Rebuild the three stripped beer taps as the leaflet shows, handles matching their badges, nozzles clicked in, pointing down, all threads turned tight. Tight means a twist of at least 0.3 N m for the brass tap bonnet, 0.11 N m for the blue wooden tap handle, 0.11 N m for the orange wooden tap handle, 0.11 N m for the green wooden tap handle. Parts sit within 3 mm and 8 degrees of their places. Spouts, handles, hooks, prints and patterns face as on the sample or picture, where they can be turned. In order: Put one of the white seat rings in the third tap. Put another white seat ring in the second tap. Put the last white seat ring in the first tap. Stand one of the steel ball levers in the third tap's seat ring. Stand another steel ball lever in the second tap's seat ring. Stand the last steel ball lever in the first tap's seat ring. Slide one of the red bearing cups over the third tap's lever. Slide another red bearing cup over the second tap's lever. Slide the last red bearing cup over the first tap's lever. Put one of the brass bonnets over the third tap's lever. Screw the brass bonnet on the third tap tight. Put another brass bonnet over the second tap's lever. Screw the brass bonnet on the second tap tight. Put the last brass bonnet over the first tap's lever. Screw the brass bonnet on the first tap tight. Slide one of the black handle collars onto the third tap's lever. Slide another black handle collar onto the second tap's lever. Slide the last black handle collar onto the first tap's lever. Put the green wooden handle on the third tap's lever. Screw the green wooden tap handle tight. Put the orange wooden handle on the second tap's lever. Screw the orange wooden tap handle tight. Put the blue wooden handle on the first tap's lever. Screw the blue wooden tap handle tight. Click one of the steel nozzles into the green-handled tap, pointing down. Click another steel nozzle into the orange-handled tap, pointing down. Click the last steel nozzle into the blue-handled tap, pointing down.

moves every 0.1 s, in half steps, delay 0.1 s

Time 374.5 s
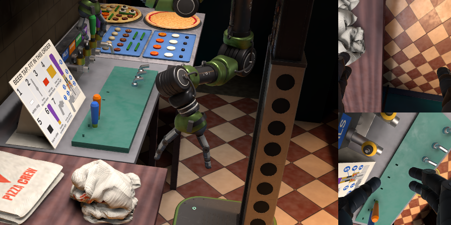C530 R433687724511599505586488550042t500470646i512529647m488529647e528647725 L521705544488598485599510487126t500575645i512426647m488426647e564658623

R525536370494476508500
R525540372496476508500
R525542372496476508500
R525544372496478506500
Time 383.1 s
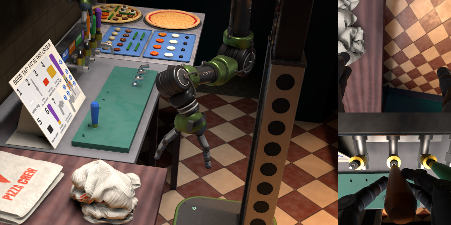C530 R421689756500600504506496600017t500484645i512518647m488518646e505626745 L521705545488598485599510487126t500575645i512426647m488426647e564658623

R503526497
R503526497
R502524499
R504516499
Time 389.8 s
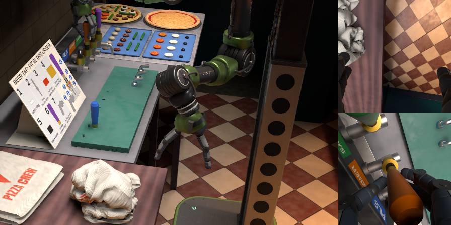C530 R421696757516598492588482456019t500481646i512517647m488517647e512636736 L521705544488598485599510487126t500575645i512426647m488426647e564658623

R505500503500618500500t500509497i500493497m500495498
R505498503500630500500t500515495i500488496m500492497
R505498503502632499500t500515494i500488496m500490496
R505498503502632499500t500515494i500487496m500489496
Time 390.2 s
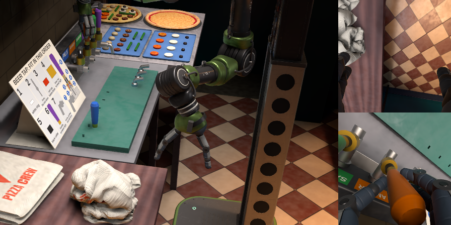C530 R421697757507598483536482409016t500483645i512517647m488516646e509633735 L521705545488598485599510487126t500575645i512426647m488426647e564658623

R504496501502632499500
R506496500500634500500i500487495
R506496498500634500500
R506496498500632500500
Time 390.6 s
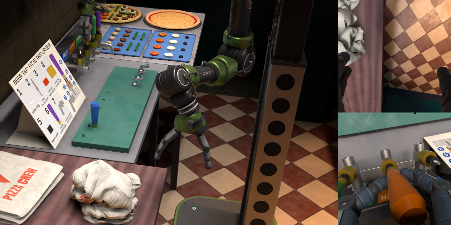C530 R422697757493598483460482410016t500483645i512516647m488516646e503627735 L521705544488598485599510487126t500575645i512426647m488426647e564658623

R506498498500632500500
R506498498500632500500
R505498496499632498500
R503496497499632498500
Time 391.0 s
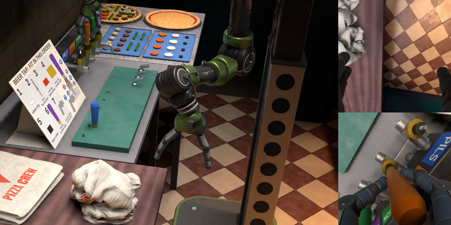C530 R422697757483598493408482465016t500483645i512516647m488516646e498620738 L521705545488598485599510487126t500575645i512426647m488426647e564658623

R503496497499632498500
R503496497500634500500
R503496497500634500500
R501496497500634500500
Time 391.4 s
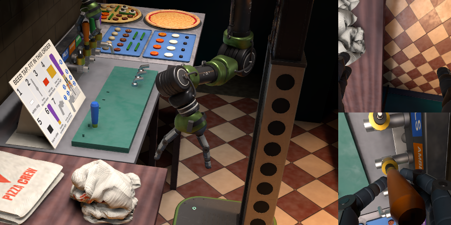C530 R422697756484598507410482541016t500483645i512516647m488516646e497618741 L521705545488598485599510487126t500575645i512426647m488426647e564658623

R501496497500632500500
R499498496500632500500
R499498496498632501500
R499498498498634501500
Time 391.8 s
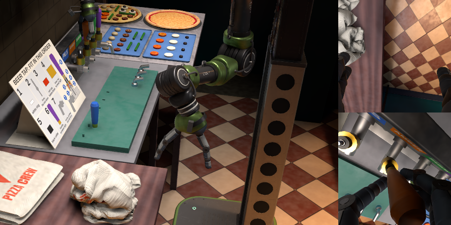C530 R421697756494598517466482592015t500483645i512516646m488516646e501623742 L521705545488598485599510487126t500575645i512426647m488426647e564658623

R500498500499634503500
R500498500500632500500
R500498500500632500500
R501498502500632500500
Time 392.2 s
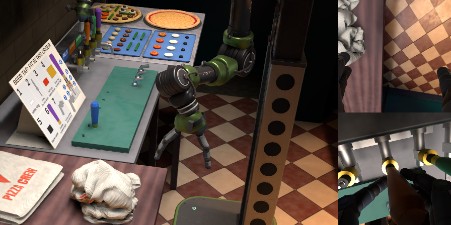C530 R421697756508598516542482589015t500483645i512516646m488516646e507630741 L521705545488598485599510487126t500575645i512426647m488426647e564658623

R501498502501632502500
R501498502501632502500
R501498502501632502500
R501498502501626502500
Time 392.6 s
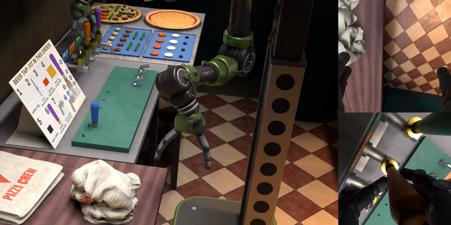C530 R421697757517598506593482533015t500483645i512516646m488516646e512635738 L521705544488598485599510487126t500575645i512426647m488426647e564658623

R501498502501588502500
R500498500501546502500
hold
hold
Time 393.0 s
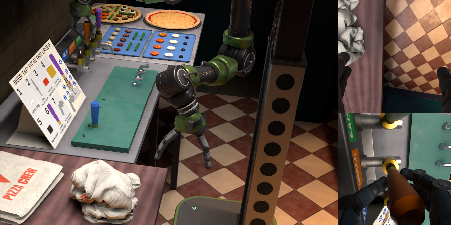C530 R421697757517598499598483495015t500483645i512516646m488516646e513636737 L521705544488598485599510487126t500575645i512426647m488426647e564658623

hold
Rt500510496i500490497m500492497
R504498501500498500500t500503499i500497499m500497499
Rt500499500i500501500m500501500
R504498499500490500500t500498500i500502500m500502500
R504498499500454500500t500497500i500503500m500504500
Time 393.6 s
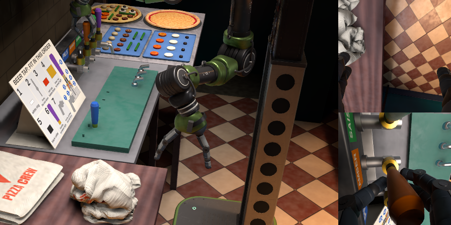C530 R421697757517598500598483496018t500482645i512517647m488517646e513636737 L521705544488598485599510487126t500575645i512426647m488426647e564658623

R503498497500412500500t500496500i500504500m500504500
R503498497500382500500t500496500i500505500m500505500
R503498495500370500500i500503500
R503498497498368501500i500502500
